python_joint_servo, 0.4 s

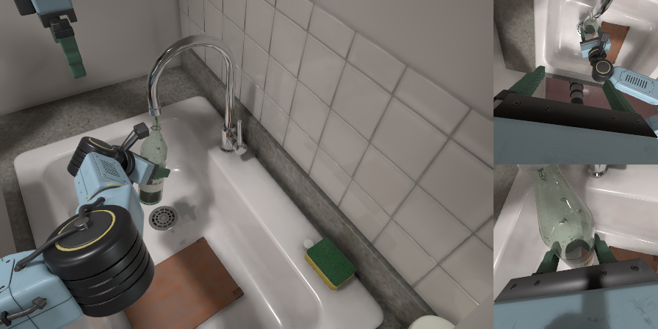R joints 98 10 -115 101 -133 53 -95, 500 63 56, 59 30 -75, 47 -88 1, 59. L joints 137 24 -107 85 -48 98 -122, 409 106 371, 0 0 -100, 0 -100 0, 110. Torso joints 324. Camera 365 -490 709, 39 52 -76, 84 -53 7
right.servo_j([1.711, 0.181, -2.005, 1.770, -2.321, 0.931, -1.654])
right.gripper.move(0.059)
left.servo_j([2.389, 0.413, -1.863, 1.489, -0.842, 1.708, -2.125])
left.gripper.move(0.110)
torso.move(0.324)

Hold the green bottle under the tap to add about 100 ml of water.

right.servo_j([1.712, 0.181, -2.005, 1.771, -2.320, 0.931, -1.654])
right.gripper.move(0.051)
